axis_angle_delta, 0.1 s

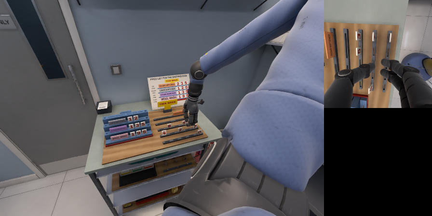R 372 -686 982, 7 -4 -100, -83 56 -8, 14, tips 0 -19 177, 15 17 178, -15 17 178. Base. Head -51 33. Camera 107 -78 1516, 52 -65 -55, -78 -62 0

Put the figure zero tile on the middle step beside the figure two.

position: -4.8 -3.3 -1.3; rotation: 0.40 0.91 0.01 2.6; gripper: 1.3; thumb: 0.0 0.0 0.0; index: 0.0 0.0 0.0; middle: 0.0 0.0 0.0
base: 0.0 0.0 0.0
